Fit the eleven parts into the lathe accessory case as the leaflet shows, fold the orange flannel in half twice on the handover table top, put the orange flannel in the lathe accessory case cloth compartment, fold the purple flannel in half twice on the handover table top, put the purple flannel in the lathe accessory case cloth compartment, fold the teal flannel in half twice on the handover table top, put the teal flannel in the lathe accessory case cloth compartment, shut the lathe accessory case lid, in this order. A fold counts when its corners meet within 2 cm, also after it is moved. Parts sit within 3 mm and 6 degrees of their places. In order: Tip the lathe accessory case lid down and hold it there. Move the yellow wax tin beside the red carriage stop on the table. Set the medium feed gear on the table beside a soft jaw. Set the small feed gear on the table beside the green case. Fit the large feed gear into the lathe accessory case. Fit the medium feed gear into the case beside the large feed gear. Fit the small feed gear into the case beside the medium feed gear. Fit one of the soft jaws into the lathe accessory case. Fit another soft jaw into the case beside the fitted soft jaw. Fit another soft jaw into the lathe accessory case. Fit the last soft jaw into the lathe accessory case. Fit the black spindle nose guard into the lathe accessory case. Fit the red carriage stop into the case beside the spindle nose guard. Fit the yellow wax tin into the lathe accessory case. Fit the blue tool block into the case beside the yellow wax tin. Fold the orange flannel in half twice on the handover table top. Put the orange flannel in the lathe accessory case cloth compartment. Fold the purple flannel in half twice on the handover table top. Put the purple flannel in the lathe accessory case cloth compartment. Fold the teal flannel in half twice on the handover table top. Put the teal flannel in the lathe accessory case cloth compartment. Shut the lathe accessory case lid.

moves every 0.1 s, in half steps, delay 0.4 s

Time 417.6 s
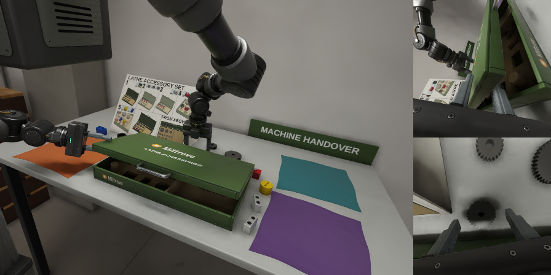C525 R502614459505599513597498475083e527522400 L426595422598517513486596477033e323561367

R500516500
R500514502
R500512500
R498510500
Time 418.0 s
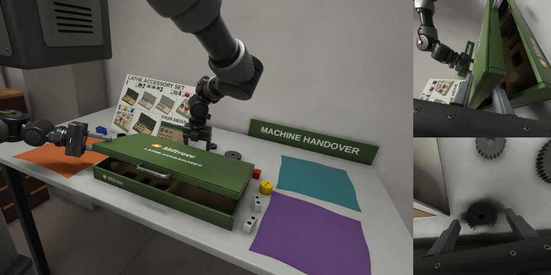C525 R502617459505599513597498475083e525523401 L426595422598517513486596477033e323561367

hold
R500502500
hold
hold
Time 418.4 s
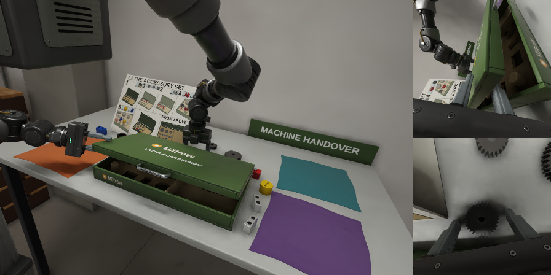C525 R501620459505599513597498475083e524525401 L426595422598517513486596477033e323561367

R500498500500500500493
hold
hold
R500500500500500500493
hold
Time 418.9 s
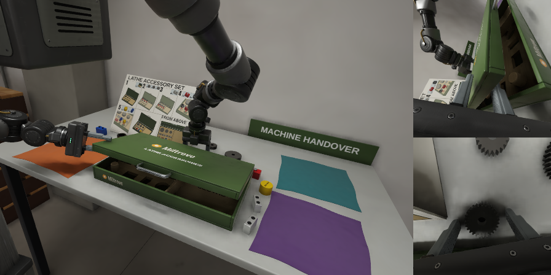C525 R501621459505599513597498475083e523525401 L426595422598517513486596477033e323561367

R500500500500500500493
hold
R500500500500500500493
hold
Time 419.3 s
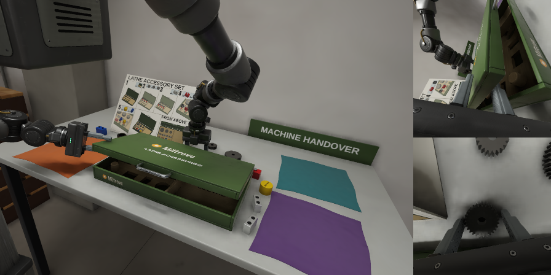C525 R501621459505599513597498475069e524525401 L426595422598517513486596477033e323561367

hold
hold
R500500500500500500493
R500500500500500500504
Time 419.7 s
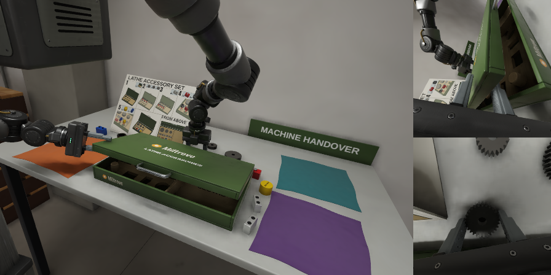C525 R501621459505599513597498475059e523525401 L426595422598517513486596477033e323561367

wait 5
R502486500
R503470503
R510448502
R515434497
R525420491e545460494
R532416487e549456491
R543424475e553460477
R550440462500500500500e559458469
